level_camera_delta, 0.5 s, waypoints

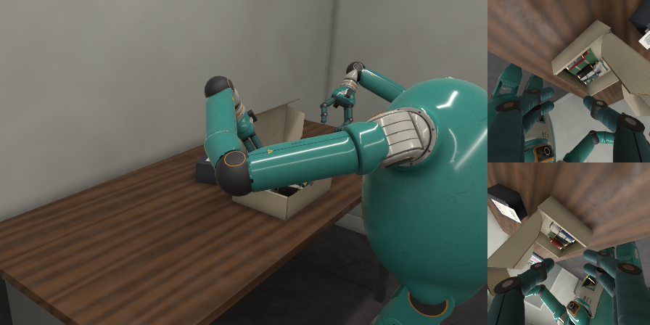R 327 507 1643, -42 67 -61, 87 48 -7, 43, tips 0 -31 146, 12 30 147, -12 30 147. L 63 481 1275, 49 80 34, -20 -27 94, 43, tips 0 31 145, 12 -30 147, -12 -30 146. Base. Camera 704, 1 38 93, 100 -3 0

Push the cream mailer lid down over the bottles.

R395469540445518490500t500500500i500500500m500500500 L401494561530466443499t500500500i500500500m500500500 B500500500
